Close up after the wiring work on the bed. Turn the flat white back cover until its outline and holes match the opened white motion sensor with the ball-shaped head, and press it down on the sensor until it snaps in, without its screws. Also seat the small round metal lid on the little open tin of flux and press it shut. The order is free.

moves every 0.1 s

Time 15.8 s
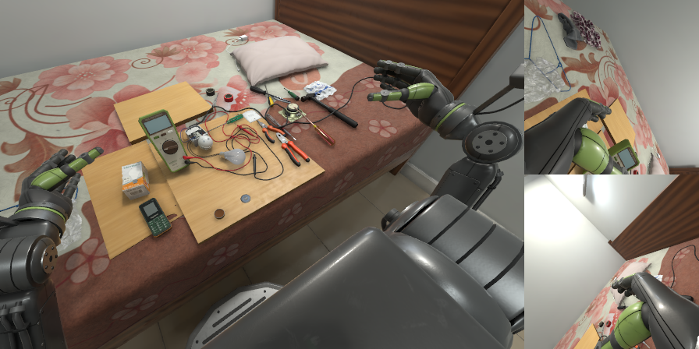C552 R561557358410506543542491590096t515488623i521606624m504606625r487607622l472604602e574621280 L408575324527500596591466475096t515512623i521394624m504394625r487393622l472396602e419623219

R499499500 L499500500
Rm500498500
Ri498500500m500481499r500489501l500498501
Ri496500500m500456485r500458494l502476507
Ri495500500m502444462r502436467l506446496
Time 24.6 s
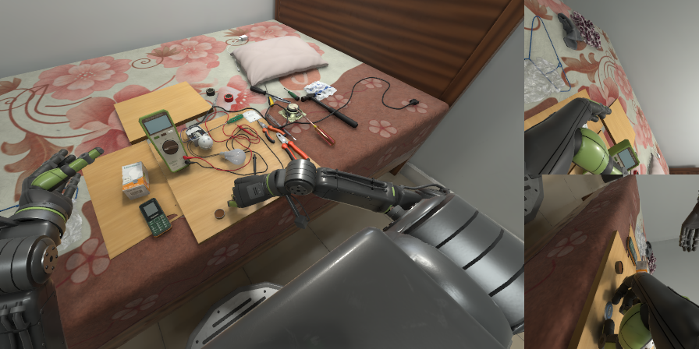C552 R486634336478582553407498464014t517526606i518566607m506543575r490540566l479539560e591600304 L408575324527500596591466475096t515512623i521394624m504394625r487393622l472396602e419623219

Rt500503501i500496501
Rt500501500i500499500m500500499
Rt500504498i500495498m500500497r500500498l500501498
Rt501508496i501492495r500500497l501500497
Rm500500497l501500497
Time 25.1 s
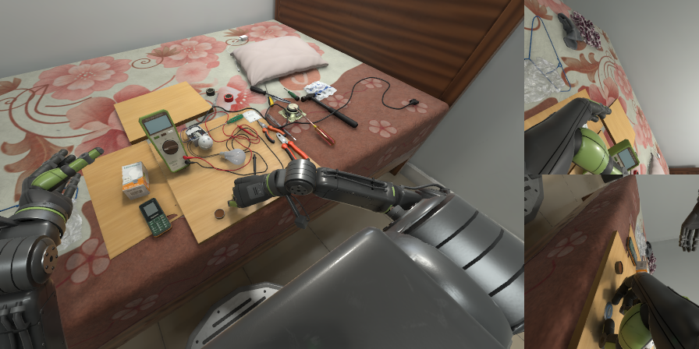C552 R486634335478582553407498464013t517527607i517566608m506543572r490540565l479539558e591600304 L408575324527500596591466475096t515512623i521394624m504394625r487393622l472396602e419623219

Rt501510496i502489495m500500497r500500497l501501497
Rm500500497r500500497l501501497
R500498500i502489496m500500497
R500493500m500500497r500500497l500500498
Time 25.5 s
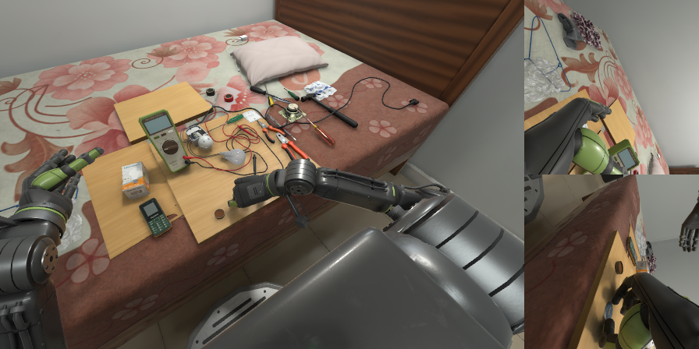C552 R486634335478582553407499464013t517527607i517566608m506543569r490540561l479540555e591600304 L408575324527500596591466475096t515512623i521394624m504394625r487393622l472396602e419623219

R499486500t501508497i502491496m500500497l500500498
R496482498t501505498i501493497m500500497r500501497l500500498
R483482488501501500500t501504498i501494497m500500497l500501498
R471485478502501501500t500504498m500501498
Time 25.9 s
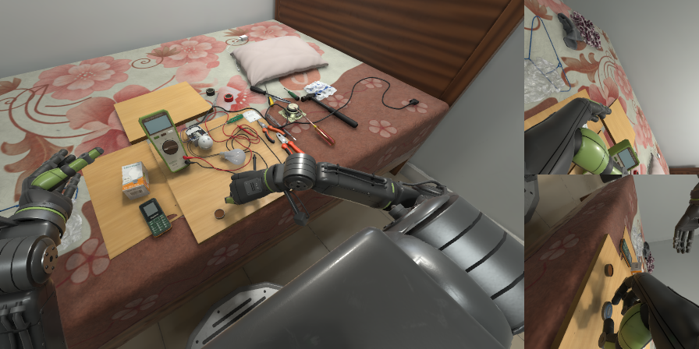C552 R483627333478581554407499464013t518527607i517566608m506543565r490541558l479540552e587601306 L408575324527500596591466475096t515512623i521394624m504394625r487393622l472396602e419623219

R466491474501501501500r500501499
R468498476499501500500
R476503482498501499500
R484506488r499501499
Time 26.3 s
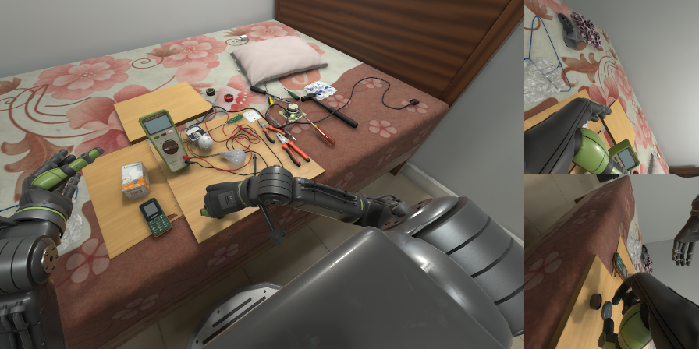C552 R470626323479582554406499466013t518527607i517566608m506544564r490542557l479541552e572613305 L408575324527500596591466475096t515512623i521394624m504394625r487393622l472396602e419623219

R492504493
hold
hold
R500500500
hold
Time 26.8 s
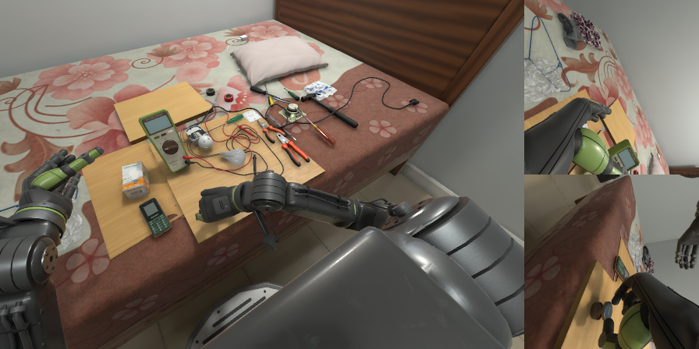C552 R468627322479582553406499466013t518527607i517566608m506544564r490542557l478541552e569614304 L408575324527500596591466475096t515512623i521394624m504394625r487393622l472396602e419623219

hold
R500500501
hold
R500500500
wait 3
R500504500501500499500
R500507500502500499500
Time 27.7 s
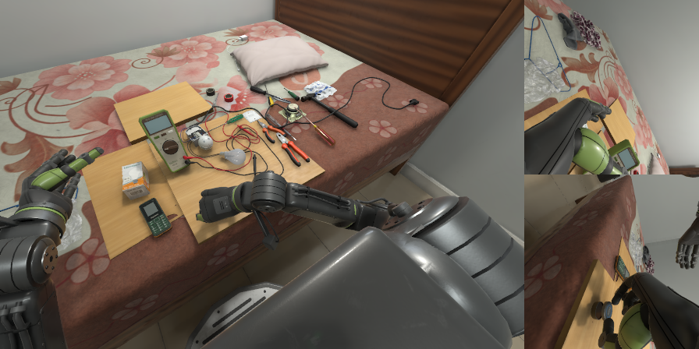C552 R468628322480582554406499466013t518527607i517566608m506544564r490542557l478541552e570614303 L408575324527500596591466475096t515512623i521394624m504394625r487393622l472396602e419623219

R500507500
R500505500
R500504500
R500503500
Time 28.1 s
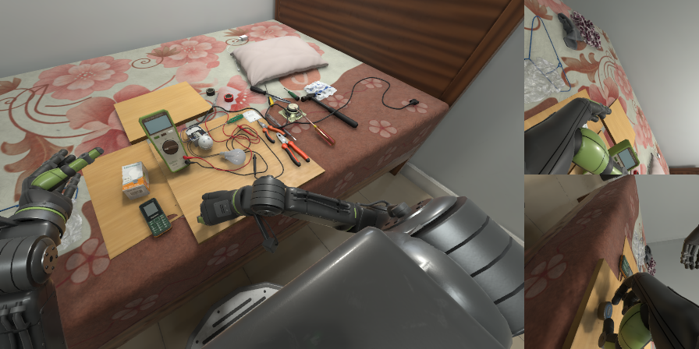C552 R468631322480581555406500466013t518527607i517566608m506544564r490542557l478541552e570615302 L408575324527500596591466475096t515512623i521394624m504394625r487393622l472396602e419623219

R500503500
R500502500
Rt499504498
Rt499505498i501492497m500501499
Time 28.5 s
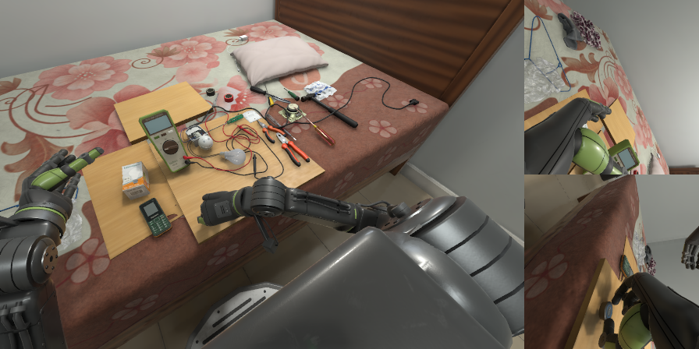C552 R468631322480581555406500466013t517527607i517566608m506544564r490542557l478541552e571615302 L408575324527500596591466475096t515512623i521394624m504394625r487393622l472396602e419623219

Rt500506497i502491496r500501499l500501499
Rt500507497
Rt500506498i501492497
Rt500502499i500497499l500499501
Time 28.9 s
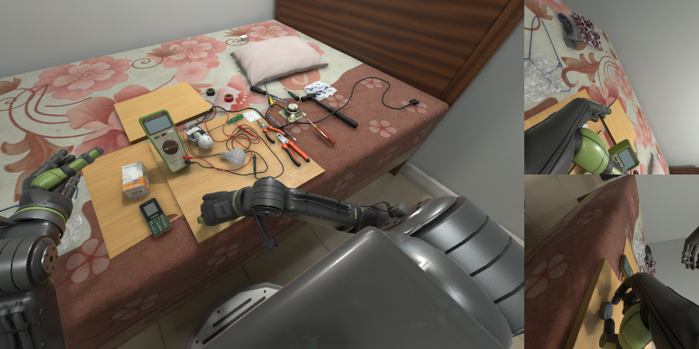C552 R468631322480581555406500466014t516527607i517566608m506545563r490543556l478542551e571615302 L408575324527500596591466475096t515512623i521394624m504394625r487393622l472396602e419623219

Rt500499500i500501500r500499501
Rt500496500i500503500
hold
Rt500498500
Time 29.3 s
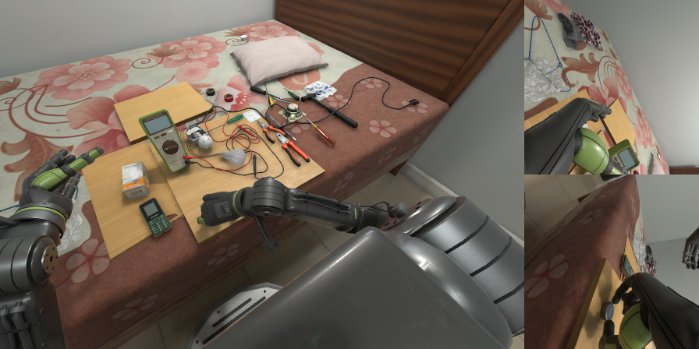C552 R468632322480581555406500466018t516524607i517568608m506545563r490542557l478541552e571615302 L408575324527500596591466475096t515512623i521394624m504394625r487393622l472396602e419623219

Ri499502500m500499505r500499503l501499502
R500498500t501501500i500501500m500498507r500499504l501498503
R500496500m500498507l501499505
R500493501m500500506r500499506
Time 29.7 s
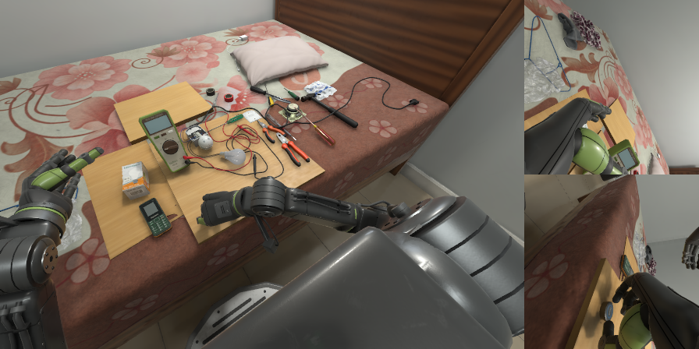C552 R469631322480581555406500466018t517524607i517570608m506543569r490541560l478539555e571615302 L408575324527500596591466475096t515512623i521394624m504394625r487393622l472396602e419623219

R500492500m500500504l500500504
R500494500m500500503r500500504l501499502
Rm500500502r500500502l500500502
hold
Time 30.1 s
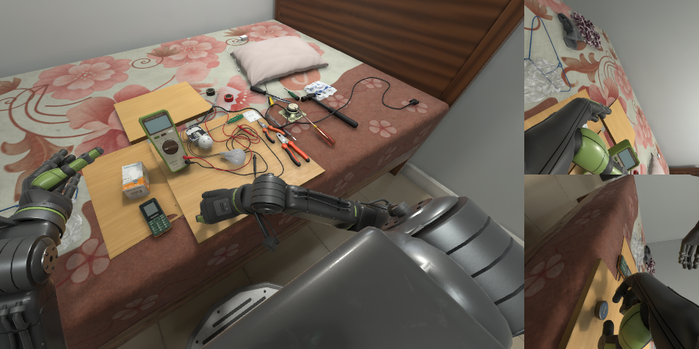C552 R469629322480581555406500466017t517524607i517570608m506543574r490540566l478539559e570614303 L408575324527500596591466475096t515512623i521394624m504394625r487393622l472396602e419623219

Rl500500501
R500500500
R505500502
R510499504
R510499504
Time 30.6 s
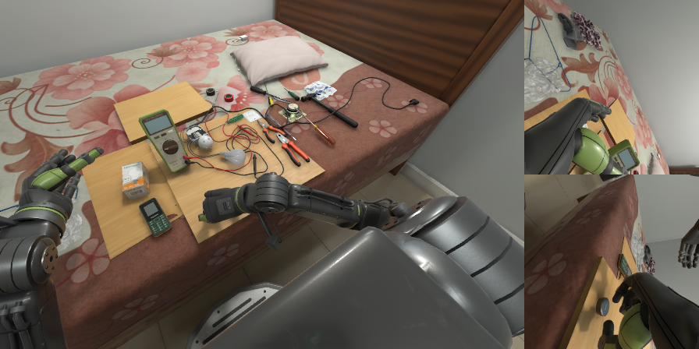C552 R471629323480581555406500466017t517524607i517570608m506544574r490540566l478539560e573613303 L408575324527500596591466475096t515512623i521394624m504394625r487393622l472396602e419623219

R506500503
R503501502
R501503501
R500504500e499503495
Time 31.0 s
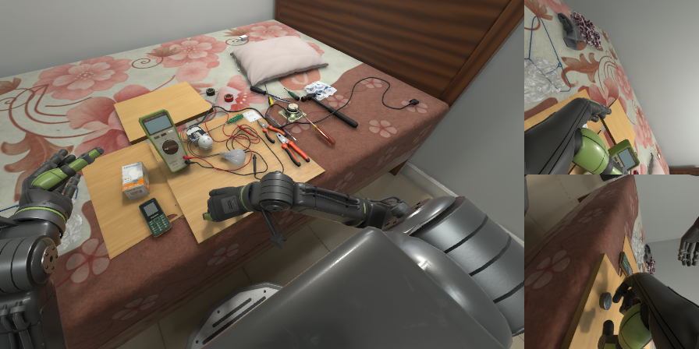C552 R473630324480581555406500466017t517524607i517570608m506544574r490540566l478539560e575612303 L408575324527500596591466475096t515512623i521394624m504394625r487393622l472396602e419623219

R500505500
R500505500
R501505500
R501506500
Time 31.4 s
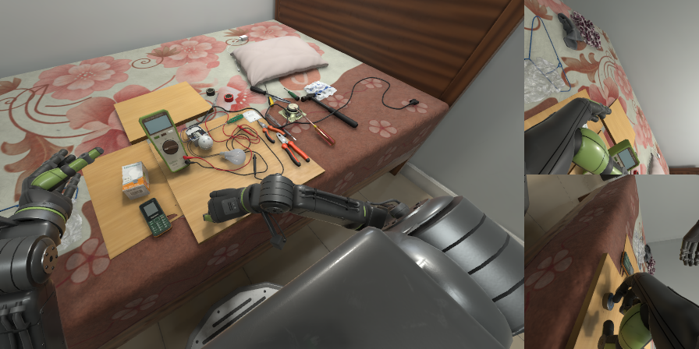C552 R472631324479581555406500466017t517524607i517570607m506544574r490540566l478539560e575613302 L408575324527500596591466475096t515512623i521394624m504394625r487393622l472396602e419623219

R501508500
R502510500i500500501
R503511500
R503513500
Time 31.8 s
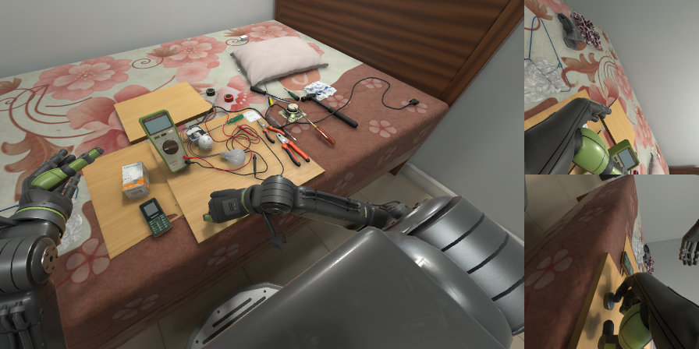C552 R472632324478580555406498466017t517524607i517570606m506544574r490540566l478539560e576612301 L408575324527500596591466475096t515512623i521394624m504394625r487393622l472396602e419623220

R503514500
R503514499i500500503
hold
Ri499500504
Ri499500505
hold
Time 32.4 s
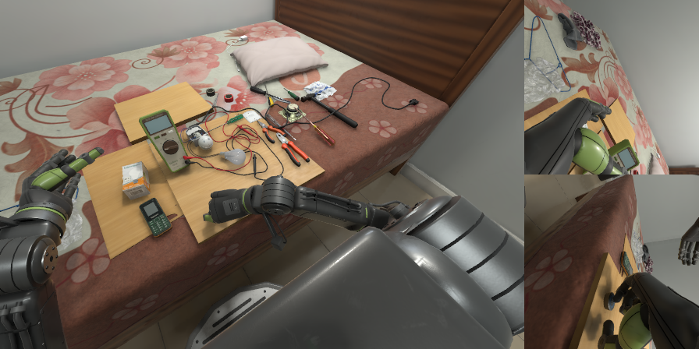C552 R472632324478580555406497466017t517524607i517569606m506544574r490540566l478539560e577612301 L408575324527500596591466475096t515512623i521394624m504394625r487393622l472396602e419623220

R503510500
R502506500i499500505
R501504500500500496500
R501502501
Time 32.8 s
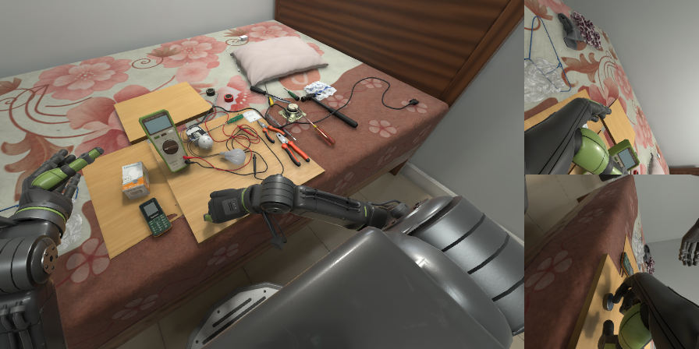C552 R472631324479581555406499466017t517524607i517569609m506544574r490540566l478539560e576612302 L408575324527500596591466475096t515512623i521394624m504394625r487393622l472396602e419623220

R501499501
R500497502i500501502
R499497501
Ri500500499
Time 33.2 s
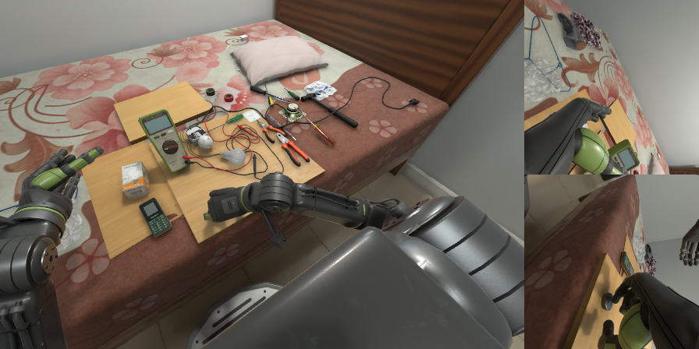C552 R473630324480581555406500466017t517524607i517570611m506544574r490540566l478539560e575612302 L408575324527500596591466475096t515512623i521394624m504394625r487393622l472396602e419623219

Ri500500497
R500499500
hold
Ri500500499
R500493503t498489503i498511503
R501483508t498488505i498512505
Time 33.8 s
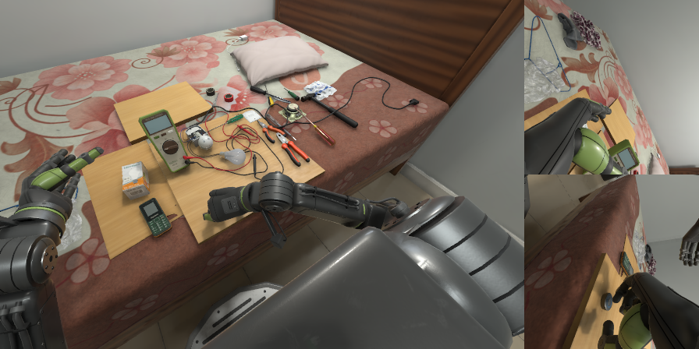C552 R473629324480581555406501466020t517522608i517572609m506544574r490540566l478539560e575612303 L408575324527500596591466475096t515512623i521394624m504394625r487393622l472396602e419623219

R502474517
R504469528501500500500
R506469537502501500500i500501500
R506472543503501500500t500499500
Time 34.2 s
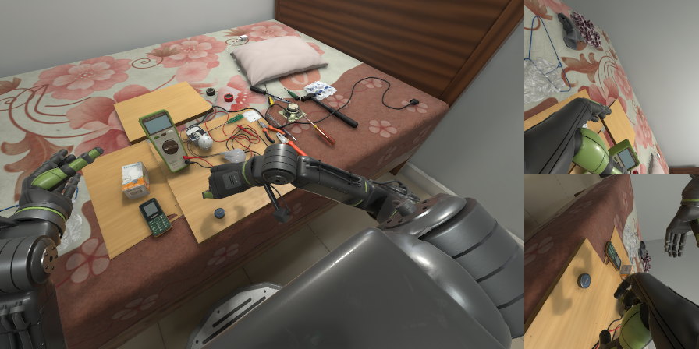C552 R475617335480580556406501466035t515512612i515581613m506544574r490540566l478539560e574605313 L408575324527500596591466475096t515512623i521394624m504394625r487393622l472396602e419623219

R506476546503500500500
R507479547503500501500e502484514
R507482547504501501500
R507485548504501500500
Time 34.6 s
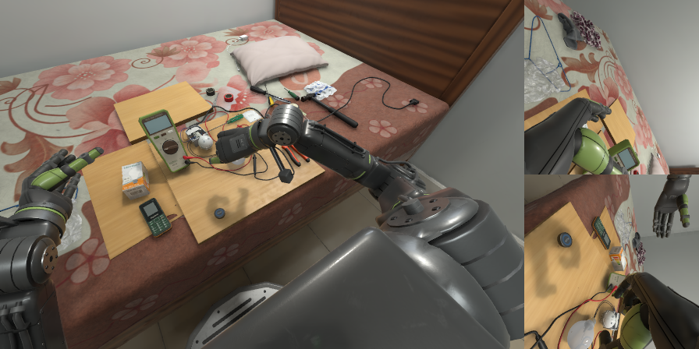C552 R478608356480577560406502467036t515512612i515582613m506544574r490540566l478539560e575598319 L408575324527500596591466475096t515512623i521394624m504394625r487393622l472396602e419623219

R507489549504501500500
R507492550
R507493550503500501500
R508493550504500501500
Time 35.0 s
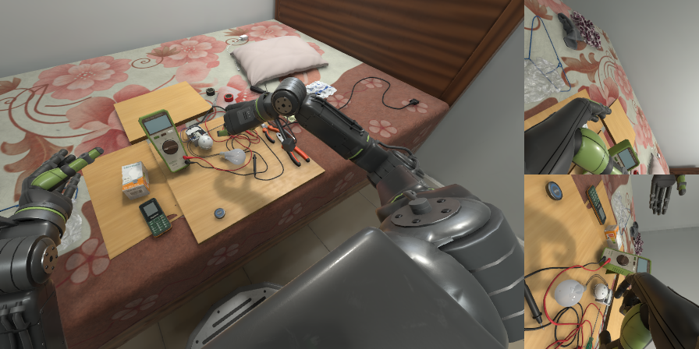C552 R481604378480575563406502467036t515512612i515582613m506544574r490540566l478539560e573593324 L408575324527500596591466475096t515512623i521394624m504394625r487393622l472396602e419623219

R508493550504501500500
R507494550503501500500
R507496550503501500500
R508497550503501500500
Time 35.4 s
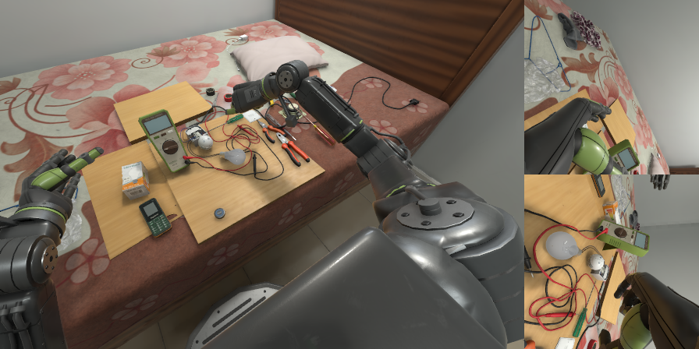C552 R484602400480572567405503468036t515512612i515582613m506544574r490540566l478539560e567589330 L408575324527500596591466475096t515512623i521394624m504394625r487393622l472396602e419623219

R508498551503500500500
R508500551503500500500
R508501549
R508501545502501500500
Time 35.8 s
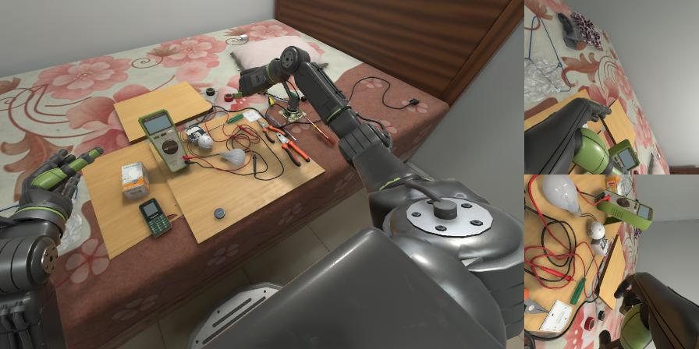C552 R488602422480570569405504468036t515512612i515582613m506544574r490540566l478539560e554582336 L408575324527500596591466475096t515512623i521394624m504394625r487393622l472396602e419623219

R507500536502501500500
R505500527502501500500
R503499516
R501499506
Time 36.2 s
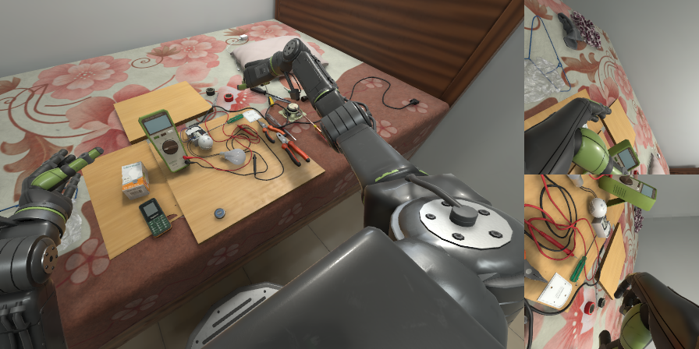C552 R490603435480568570405504469036t515512612i515582613m506544574r490540566l478539560e544573341 L408575324527500596591466475096t515512623i521394624m504394625r487393622l472396602e419623219

hold
hold
hold
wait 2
R500497498
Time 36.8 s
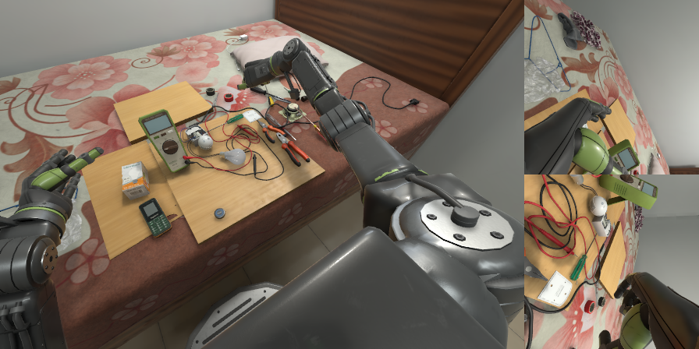C552 R490603435480568570405505469036t515512612i515582613m506544574r490540566l478539560e544573341 L408575324527500596591466475096t515512623i521394624m504394625r487393622l472396602e419623219

hold
hold
hold
R500500499 L500501499
R500506499e500508500 L500507499e500508500
